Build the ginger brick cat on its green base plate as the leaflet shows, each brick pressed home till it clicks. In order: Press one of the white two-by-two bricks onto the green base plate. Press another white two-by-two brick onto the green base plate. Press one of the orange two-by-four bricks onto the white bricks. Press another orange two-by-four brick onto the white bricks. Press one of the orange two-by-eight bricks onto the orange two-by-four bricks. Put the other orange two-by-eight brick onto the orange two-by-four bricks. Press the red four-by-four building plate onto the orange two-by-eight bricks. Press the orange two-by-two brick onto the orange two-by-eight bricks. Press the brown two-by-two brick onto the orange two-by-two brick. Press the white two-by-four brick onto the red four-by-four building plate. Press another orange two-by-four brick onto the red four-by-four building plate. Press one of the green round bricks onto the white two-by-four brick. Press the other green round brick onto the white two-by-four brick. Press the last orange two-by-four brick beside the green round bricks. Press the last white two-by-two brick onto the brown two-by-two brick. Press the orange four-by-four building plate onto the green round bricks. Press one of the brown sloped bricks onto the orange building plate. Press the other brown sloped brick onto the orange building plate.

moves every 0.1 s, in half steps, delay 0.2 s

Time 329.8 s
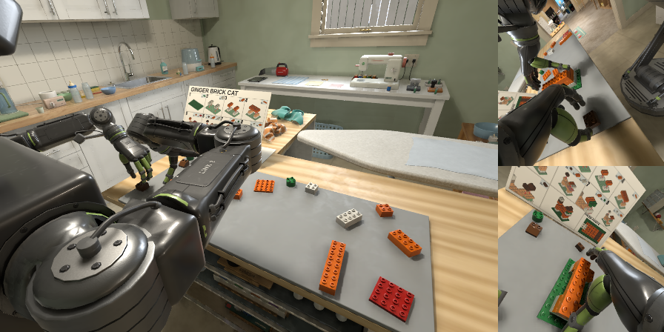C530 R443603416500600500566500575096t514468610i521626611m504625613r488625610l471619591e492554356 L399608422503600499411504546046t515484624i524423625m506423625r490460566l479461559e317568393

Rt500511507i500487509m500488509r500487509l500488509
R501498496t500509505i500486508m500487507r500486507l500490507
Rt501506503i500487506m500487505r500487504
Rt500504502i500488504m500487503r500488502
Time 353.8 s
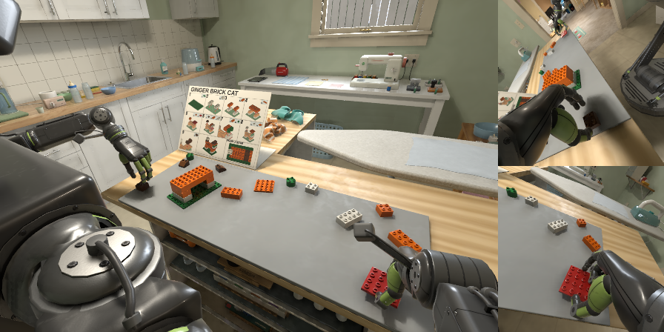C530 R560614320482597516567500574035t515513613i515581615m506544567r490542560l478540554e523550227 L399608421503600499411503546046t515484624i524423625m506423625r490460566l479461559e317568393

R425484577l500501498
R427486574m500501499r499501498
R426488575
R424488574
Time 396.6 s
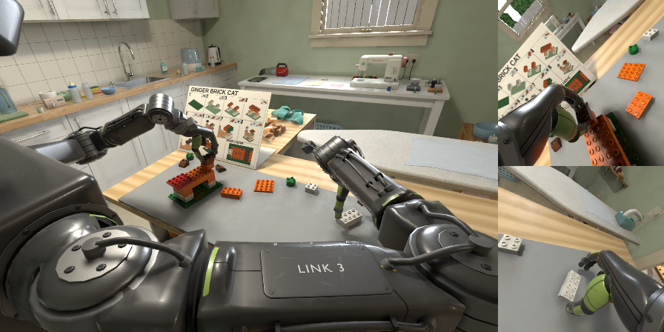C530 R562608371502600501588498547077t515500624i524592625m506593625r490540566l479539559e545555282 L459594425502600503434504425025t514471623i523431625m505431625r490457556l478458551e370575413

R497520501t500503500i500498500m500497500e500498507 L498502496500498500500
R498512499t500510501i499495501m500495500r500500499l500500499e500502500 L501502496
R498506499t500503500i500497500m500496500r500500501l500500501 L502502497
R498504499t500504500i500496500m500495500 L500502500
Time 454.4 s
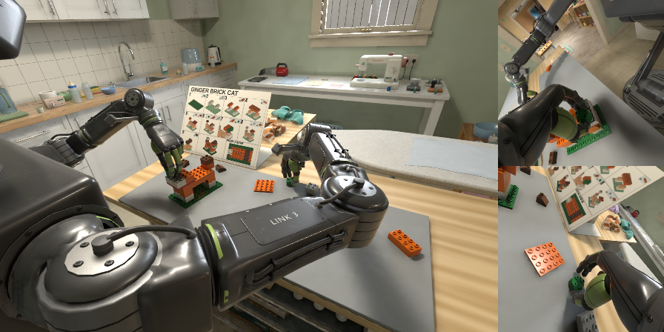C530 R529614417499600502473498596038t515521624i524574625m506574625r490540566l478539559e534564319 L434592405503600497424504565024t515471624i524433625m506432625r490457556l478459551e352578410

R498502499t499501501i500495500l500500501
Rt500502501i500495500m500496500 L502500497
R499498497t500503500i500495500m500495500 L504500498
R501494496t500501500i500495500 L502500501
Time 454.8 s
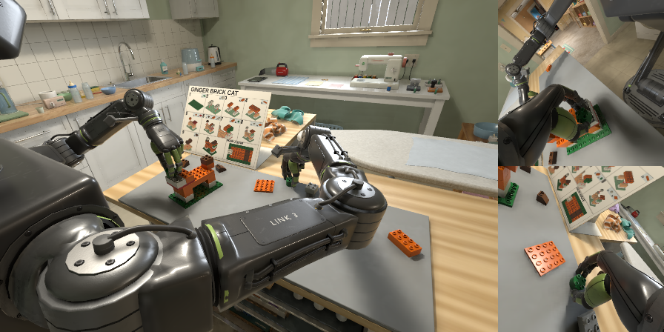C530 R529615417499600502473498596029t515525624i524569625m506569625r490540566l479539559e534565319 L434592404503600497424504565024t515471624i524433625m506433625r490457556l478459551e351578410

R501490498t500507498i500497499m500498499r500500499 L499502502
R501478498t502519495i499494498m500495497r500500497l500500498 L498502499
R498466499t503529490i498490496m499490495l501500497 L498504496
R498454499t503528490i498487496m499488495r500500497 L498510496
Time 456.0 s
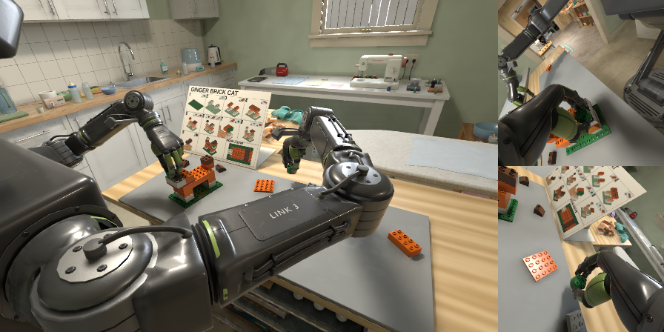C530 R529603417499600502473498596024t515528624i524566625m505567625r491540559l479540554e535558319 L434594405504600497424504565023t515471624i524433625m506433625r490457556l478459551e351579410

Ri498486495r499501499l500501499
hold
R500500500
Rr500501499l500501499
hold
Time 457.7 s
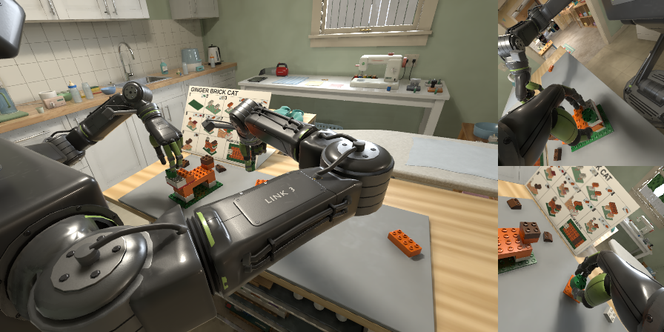C530 R493594410500600503514497599023t515528624i524566625m505567625r490542556l478542551e534549320 L434587408503600497424504564046t515484624i524422625m506423625r490459561l479461556e353576411

R400474480497532501500e446472565 L485532599502490501500r500500502l500500503
R401474478500532500500 L486540597502492501500r500500502
R401472478500532500500 L486540597502492501500r500500502
R404474477500532500500 L487542596502492501500r500500502
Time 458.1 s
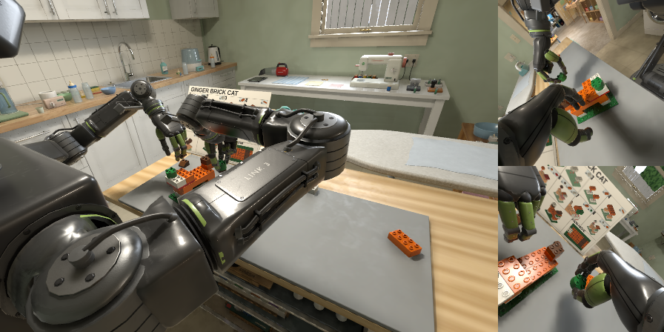C530 R470588406501600502539498592023t515528624i524566625m505567625r490542556l478542551e524543333 L431591430503600496420504559046t515484624i524423625m506423625r490459564l478461559e354574412

R404476477499532502500e405472561 L487542596503492499500
R414484480497528501500e411460545 L488540584503492499500
R428490482498524499500e419452529 L490538571503492502500
R456500487500514500500e447464514 L495532543503496502500
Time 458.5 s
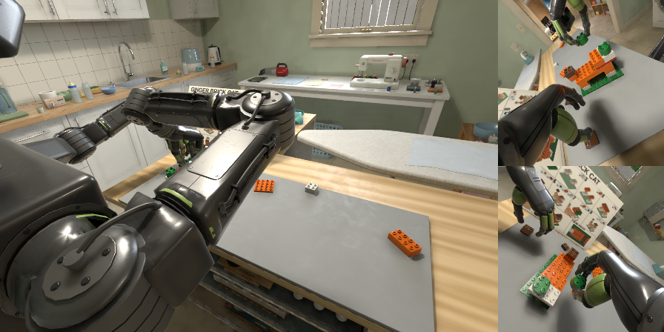C530 R449584402501600502560498580023t515528624i524566625m505567625r490542556l478542551e506537347 L428601451504600496416505554046t515484624i524423625m506423625r490460566l478461559e362573413

R480508491e475482505 L499522519
R496508495 L502510504
R499502497 L503504499
hold
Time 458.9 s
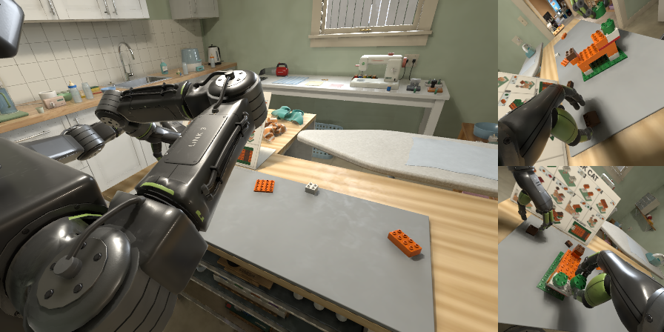C530 R440584400501600502566498575023t515528624i524566625m505567625r490542556l478542551e494529351 L426608460503600497415504552046t515484624i524423625m506423625r490460566l478461559e369571415

hold
hold
hold
hold
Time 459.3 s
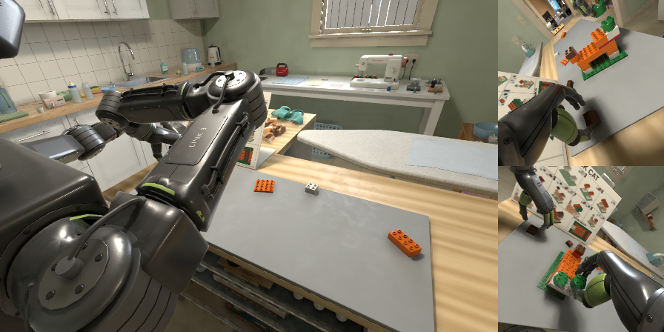C530 R440585400501600502566498575023t515528624i524566625m505567625r490542556l478542551e494529351 L426608461503600497415504552046t515484624i524423625m506423625r490460566l478461559e369571415

hold
R502498497
R503498495
hold
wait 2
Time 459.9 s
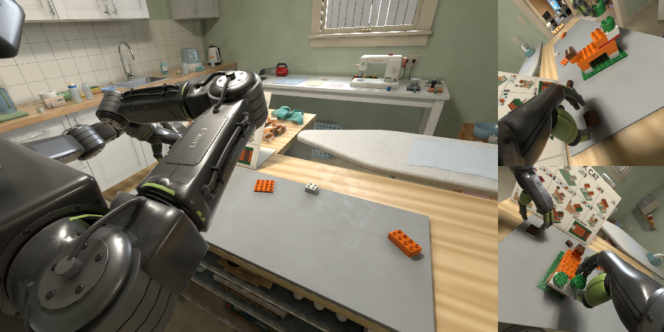C530 R440585399501600502566498575023t515528624i524566625m505567625r490542556l478542551e494529351 L427608461503600497415504552046t515484624i524423625m506423625r490460566l478461559e369571415

R502500497500502500500i497485495r500501500
R503506495
R502516494500502500500
R502526494
R501526496
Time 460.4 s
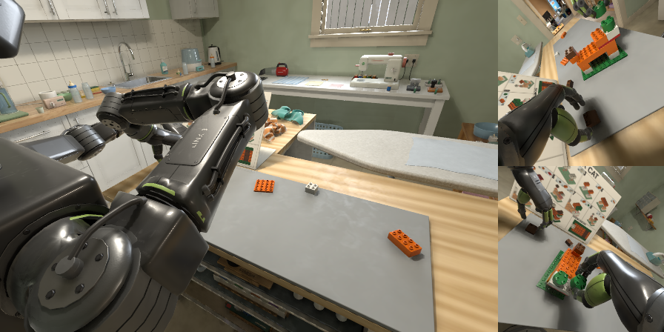C530 R441586399501600502567498574024t515528624i523566625m505567625r490543556l478542551e494530351 L427608461503600497415504552046t515484624i524423625m506423625r490460566l478461559e369571415

R501520498
R501514498
R499510497
R501504496
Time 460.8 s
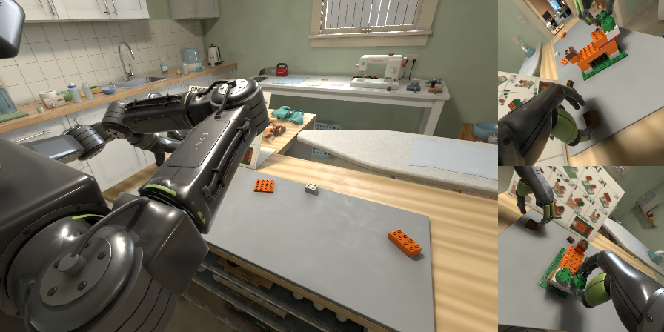C530 R441592399501600501567498574024t515528624i523566625m505567625r490543556l478542551e494533352 L427608461503600497415504552046t515484624i524423625m506423625r490460566l478461559e369571415

R501502496
hold
R499502497
R499502497500500500500
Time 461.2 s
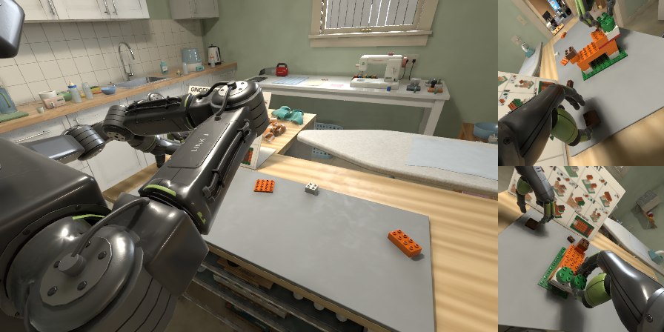C530 R441592399501600502567498574024t515528624i523566625m505567625r490543556l478542551e494534352 L427608460503600498415504552046t515484624i524423625m506423625r490460566l478461559e369571415

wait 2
R498502499498498499500
R497502501498498496500
R496502502496496495500
R495504504495496494500
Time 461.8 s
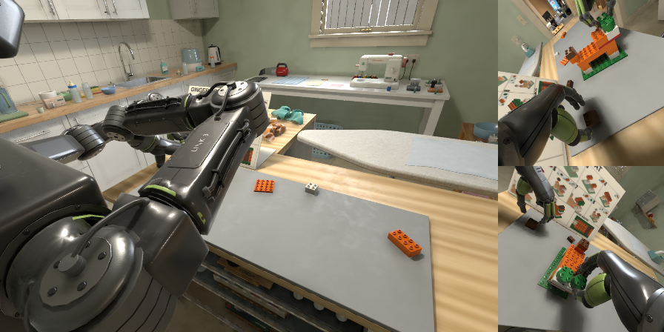C530 R441592399502600502567498574024t514528624i523566625m505567625r490543556l478542551e494534352 L427608460503600498415504552046t515484624i524423625m506423625r490460566l478461559e369571415

R497506501
R498504496
R500504493
R502504494
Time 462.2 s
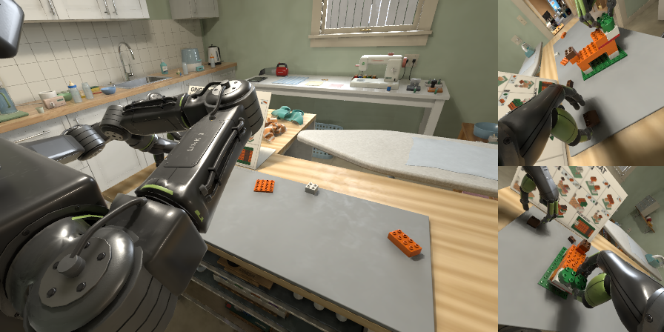C530 R440593400505600499565497576024t514528624i523566625m505567624r490543556l478542551e492534353 L426608460503600498415504552046t515484624i524423625m506423625r490460566l478461559e369571415

R502504497
R504504498
R503504499
R502504501
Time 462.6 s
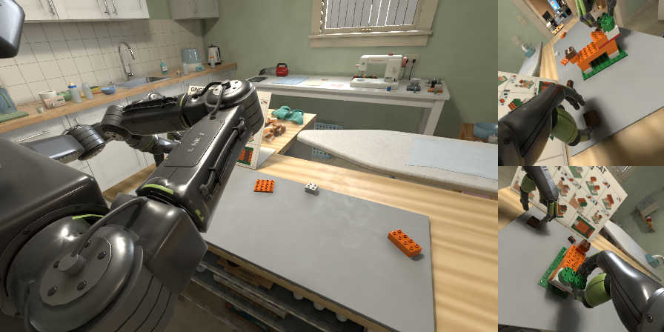C530 R440593400505600499565497576024t514528624i523566625m505567624r490543556l478542551e492534353 L427608461503600497415504552046t515484624i524423625m506423625r490460566l478461559e369571415

R501504498
R501506496
R501514496
R499520497e498520506
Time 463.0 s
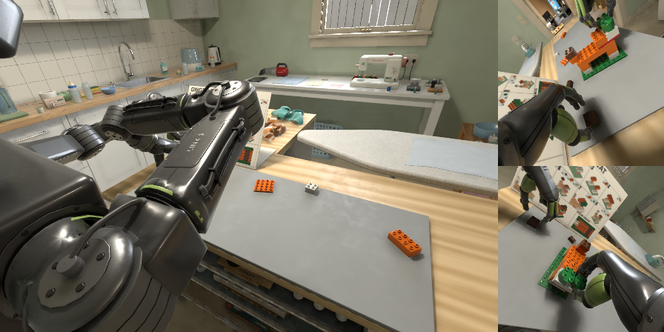C530 R440593400505600499565497576024t514528624i523566625m505567624r490543556l478542551e492534353 L427608460503600498415504552046t515484624i524423625m506423625r490460566l478461559e369571415

R499520497e500530507
R501522496e501528506
Ri499487496e499522504
R501520496
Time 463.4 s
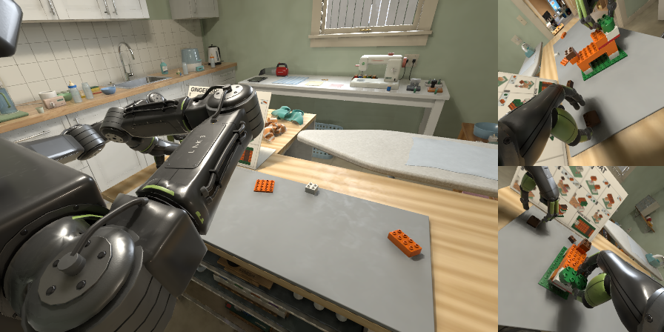C530 R440594400505600500566497575023t514528624i523565624m505567624r490543556l478542551e492536354 L427608460503600498415504552046t515484624i524423625m506423625r490460566l478461559e369571415

hold
hold
hold
R499514497t502514496i499494498m500494498
R501506496t500501500i500500501m500499500
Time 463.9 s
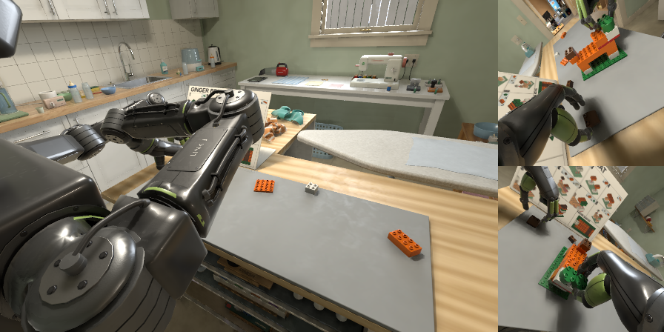C530 R440594400505600500566496575023t514528624i523565624m505567624r490543556l478542551e492538354 L427608460503600498415504552046t515484624i524423625m506423625r490460566l478461559e370571415

R501504496t500498500i500502500m500502500
R501504496t500496500i500504500m500504500
R501500496t500491500i500511501m500509501r500499502l500499501
R502492494t501490500i501514501m501511501r500500504l501498505
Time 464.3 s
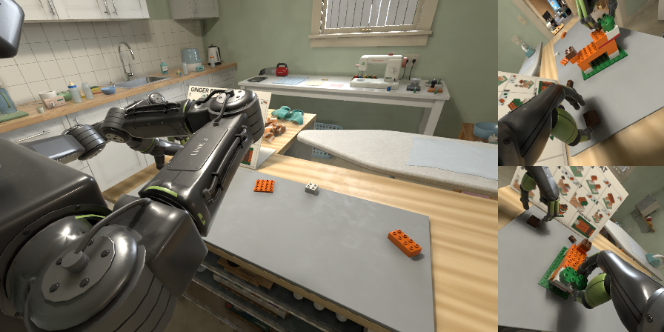C530 R440594400505600499566497575026t514525624i523565624m505568624r490543556l478542551e492538354 L427608461503600497415504552046t515484624i524423625m506423625r490460566l478461559e370571415

R509474494t501494500i501515501m502512501r500498506l500498503
R522456493500498500500i501512501m501505501r500499503l501498506
R552458480500490500500t500501500i500500501m501498500r500497504
R584474466499482502500t500493500i500503500m500503500r500498503l501499504
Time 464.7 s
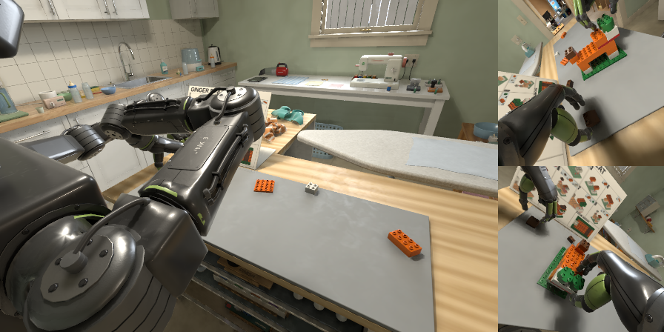C530 R441592399505600499565497576047t515516624i524578625m506579625r490542560l479540554e493536354 L426608461503600497415504552046t515484624i524423625m506423625r490460566l478461559e369571415

R601490463501480503500t500484500i500512500m500513500r500499503l500500502e607496433
R605502461502480501500i500513500r500500502e605504422
R601508463500480500500e598514414
R601512463499480502500r500501501e591520403
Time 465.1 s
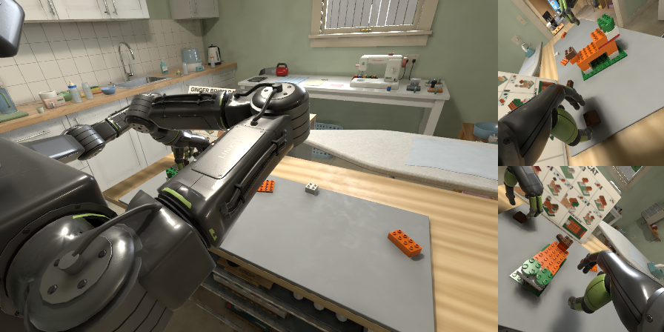C530 R460586393504600500555498584066t515507624i524588626m506587625r490540564l479539559e511534343 L427608460503600498415504552046t515484624i524423625m506423625r490460566l478461559e369571415

R602512461499478502500e585524391
R602512461500478500500e575528384
R604514462502480501500e562530378 L501496496
R602514461501480503500e546526376
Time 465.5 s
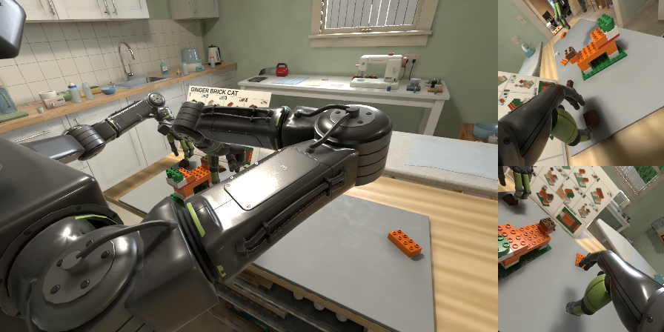C530 R483589385504600500540498591077t515501624i524593626m506593625r490540566l479539559e532538321 L426608461503600497415504552046t515484624i524423625m506423625r490460566l478461559e369571415

R602514461500480500500
R603514464500480500500
R603514464502480501500
R601514463502480501500
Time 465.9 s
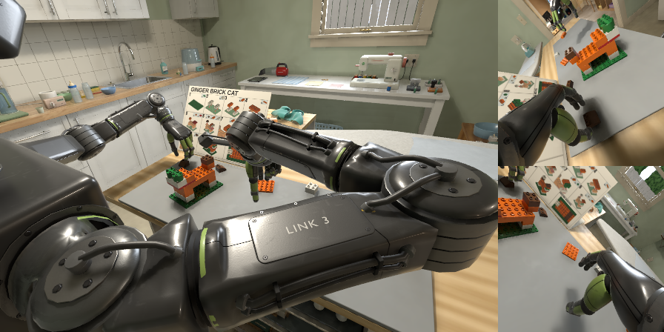C530 R505593377503600501526498597077t515501624i524593626m506593625r490541566l479539559e543544294 L427608460503600498415504552046t515484624i524423625m506423625r490460566l478461559e369571415

R603514464500480500500
R603512464500480500500
R600514464500480500500
R600514464500478500500e491504460
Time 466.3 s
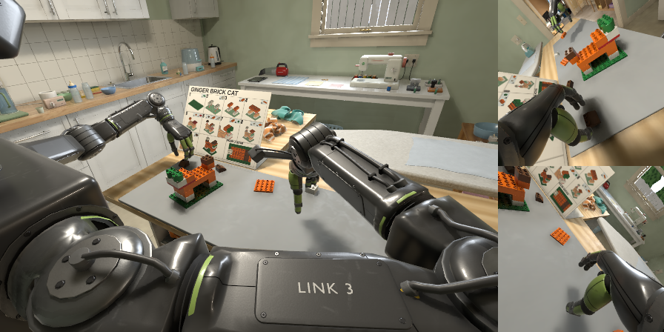C530 R528596369502600501511498599077t515501624i524593626m506593625r490541566l479539559e544549272 L427608460503600498415504552046t515484624i524423625m506423625r490460566l478461559e369571415

R601514463500478500500
R601512463500480500500
R598514463500480500500
R600514464500478500500
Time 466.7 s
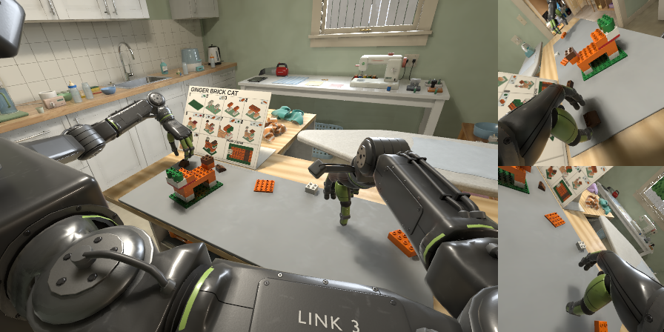C530 R551600361500600501495499600077t515501624i524593626m506593625r490541566l479539559e542551262 L427608460503600498415504552046t515484624i524423625m506423625r490460566l478461559e369571415

R600516464500478500500
R597516465500480500500
R588516468498482499500e511504551
R573518472499484497500e510504556
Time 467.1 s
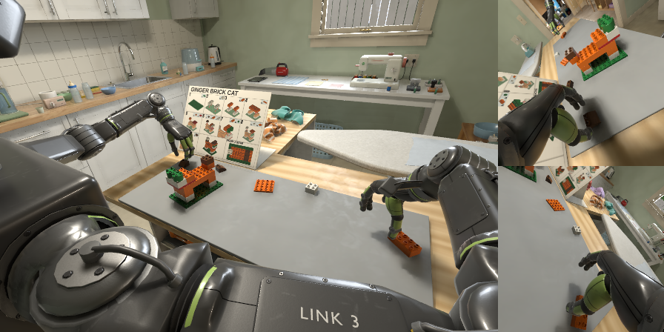C530 R573604353499600501479498598077t515501624i524593626m506593625r490541566l479539559e543553265 L427608460503600498415504552046t515484624i524423625m506423625r490460566l478461559e369571415

R547518481499490497500
R521516490
R507508497
hold
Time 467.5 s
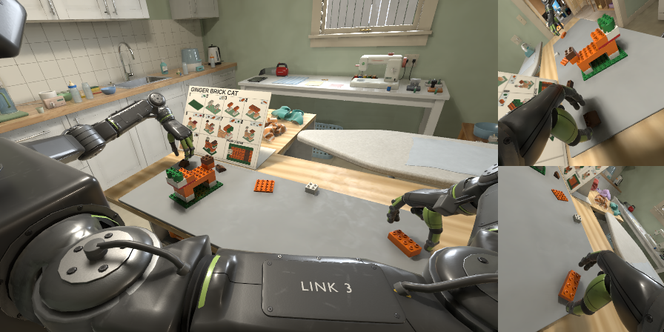C530 R587608348499600501470499595077t515501624i524593626m506593625r490541566l479539559e544555274 L427608460503600498415503552046t515484624i524423625m506423625r490460566l478461559e369571415

hold
hold
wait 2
R494496501
hold
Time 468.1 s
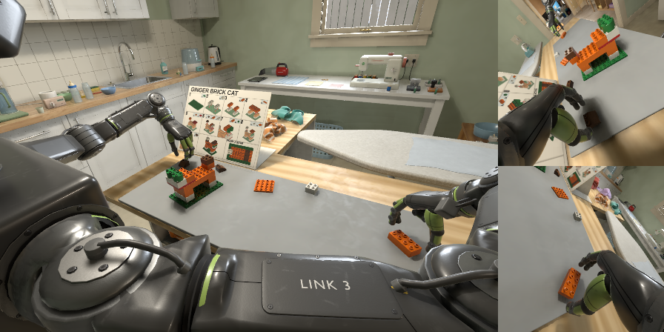C530 R588609348499600501470499595077t515501624i524593626m506593625r490541566l479539559e544555275 L427608460503600498415503552046t515484624i524423625m506423625r490460566l478461559e369571415

R496496499
hold
hold
R493510500
R490522500t500502500
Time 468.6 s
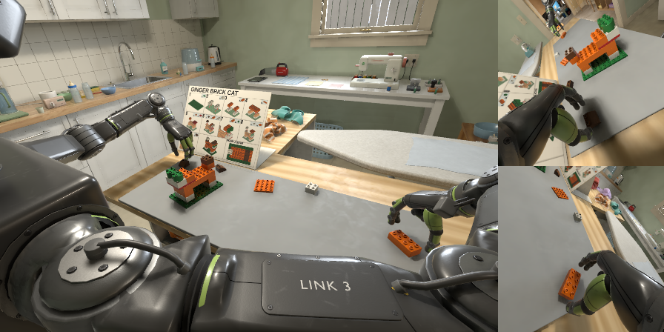C530 R588609348499600501470499595077t515501624i524593626m506593625r490541566l479539559e544555275 L427608460503600498415504552046t515484624i524423625m506423625r490460566l478461559e369571415

R493524500t500509501i500497500m500496500
R496520499t500503500m500497500
R497514501t500510500i499496500m500495500r500500499l500500499
R497508501t500503500i500496500m500496500r500500501l500500501
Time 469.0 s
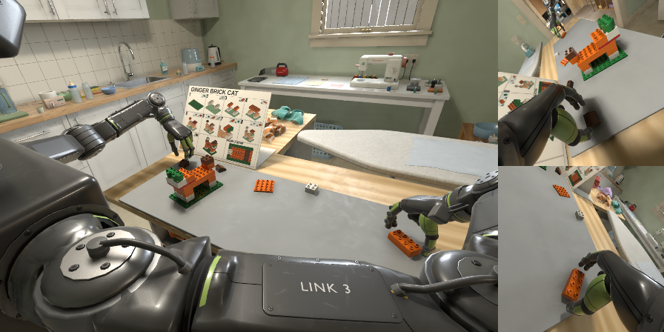C530 R587613348499600500470499595074t515503624i524592626m506592625r490541566l479539559e544557275 L427608460503600498415504552046t515484624i524423625m506423625r490460566l478461559e369571415

Rt500504500i500496500m500495500
Rt500504500i500496500m500495500r500500501l500500501
R498498499i500496500m500501500
Rt500499500i500496500m500501500
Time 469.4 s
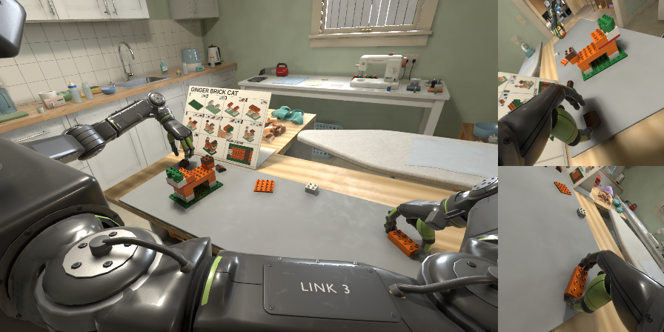C530 R587616349499600501470499595062t515509624i524587626m506586625r490540566l478539560e544558275 L427608460503600498415504552046t515484624i524423625m506423625r490460566l478461559e369571415

R497494498t500508500m500495500r500500499l501500499
R494488501t501524497i499489499m500487498r500500497l501500497
R484476506t503539491i498482498m500481496
R466464511500498500500t503540489i498480497m499480495r500500497l501500497
R438462523500494500500t503541489i498479497m499478495r500500497l501500497
